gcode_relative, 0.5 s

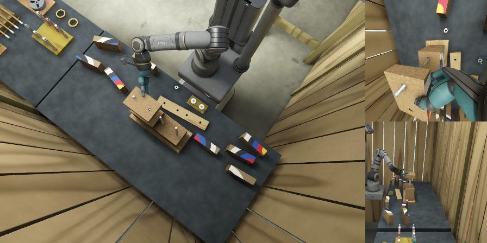R 427 -84 290, 74 67 2, 2 0 -100, 28, tips 13 19 104, 18 59 105, 4 59 105. Base. Camera 574 231 1296, -16 -11 -98, -60 80 0

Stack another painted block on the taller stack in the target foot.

G91 G1 X0.6 Y-0.3 Z-65.1 A-0.5 B0.0 C0.1 S12.9
M100 (thumb) 1.3 0.4 0.1
